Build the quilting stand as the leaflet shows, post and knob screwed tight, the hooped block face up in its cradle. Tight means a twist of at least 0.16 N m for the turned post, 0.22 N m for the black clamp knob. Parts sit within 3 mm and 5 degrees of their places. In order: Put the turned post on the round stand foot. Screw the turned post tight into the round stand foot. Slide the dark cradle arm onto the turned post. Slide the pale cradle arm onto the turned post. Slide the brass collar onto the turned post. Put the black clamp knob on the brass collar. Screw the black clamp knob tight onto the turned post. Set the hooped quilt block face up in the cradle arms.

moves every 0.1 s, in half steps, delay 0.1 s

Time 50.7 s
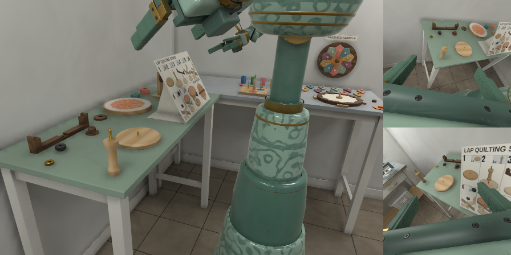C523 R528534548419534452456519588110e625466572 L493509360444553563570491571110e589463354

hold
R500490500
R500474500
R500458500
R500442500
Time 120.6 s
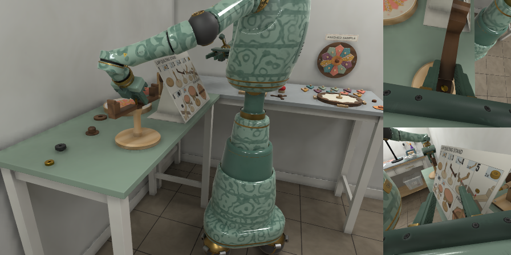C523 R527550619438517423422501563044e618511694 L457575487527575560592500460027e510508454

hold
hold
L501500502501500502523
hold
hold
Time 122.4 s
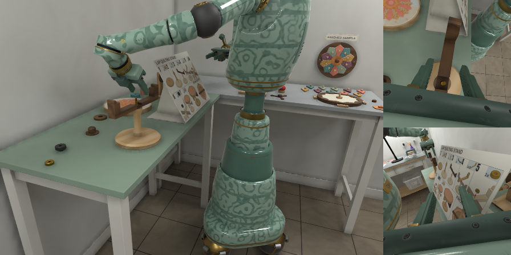C523 R527550619438517423422501563044e618511694 L456564485526575560592500460050e511503451

R489510513499508494500
R474526531497518483500e488496507
R459548555497530470500e479492512
R453568581497542458500e476488514
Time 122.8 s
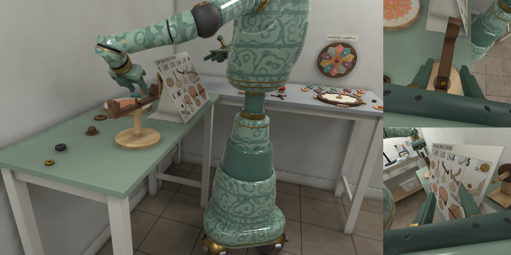C523 R521556626431524431432512572044e616511695 L456564485526575560592500460050e511503451

R456586602500552450500
R470600619503558443500
R489602629504560441500
R508594630506558444500e478478514
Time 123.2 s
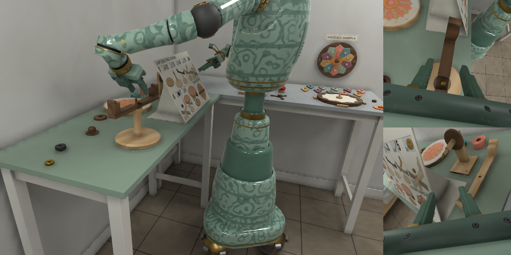C523 R515574647425550458469530590044e612509698 L456564485526575560592500460050e511503451

R525580619507552450500e485480510
R533560596506542458500e489482509
R528538567504530470500
R517520534503516485500
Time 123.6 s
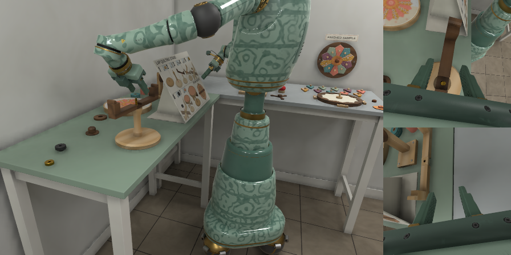C523 R519590670437576485513530595044e608504700 L456564485526575560592500460050e511503451

hold
hold
hold
hold
R488500495503500496530
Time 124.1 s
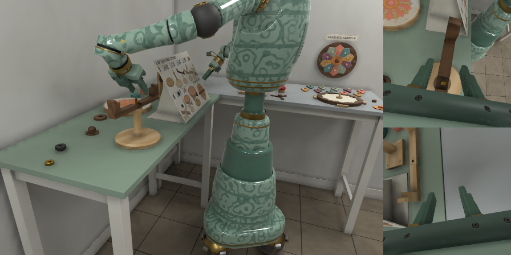C523 R521592673439579488518528594044e607504700 L456564485526575560592500460050e511503451

R475500491504502491500
R457500488505504488500
R443500484507504487500
R433502478508504482500
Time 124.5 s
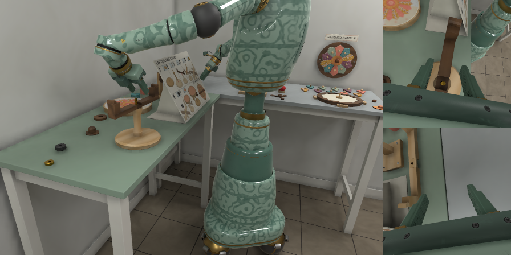C523 R515592672443582491521525595074e602507700 L456564485526575560592500460050e511503451

R425502475509504479500
R419500474509504479500 L500500500
R419502474509504479500
R419502474512504480500
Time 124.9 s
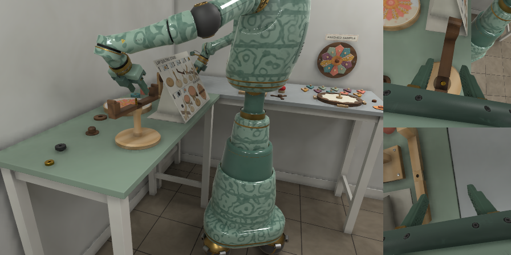C523 R499593666456590498527515595074e585518696 L456564485526575560592500460050e511503451

R422500475512504480500
R431500479508504482500
R445502483507504487500
R467510491505502493500
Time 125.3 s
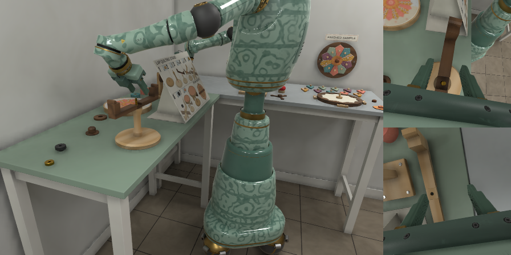C523 R482593661470595506531503595074e563523686 L455564485526575560592500460050e511503451

R488518495503502496500
R497512499
R500504500
hold
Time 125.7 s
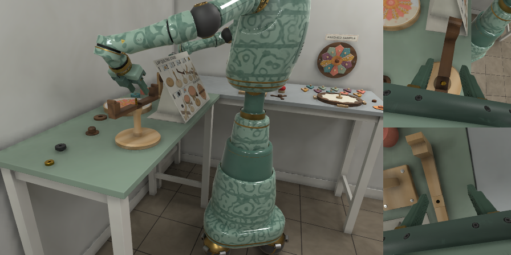C523 R477596660474596509532500595074e556524681 L456564486526575560592500460050e511503451

R503500501
R502500499
R498508497
R494518490
R491528484
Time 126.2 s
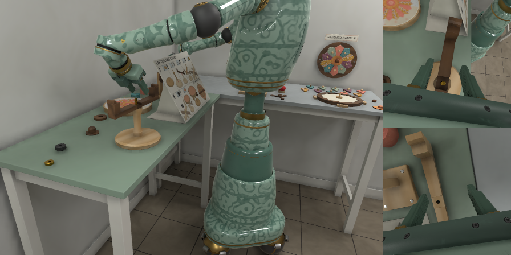C523 R477597659474596509532500595074e556525681 L456564486526575560592500460050e511503451

R489536481
R492538486
R496534493
R496526497
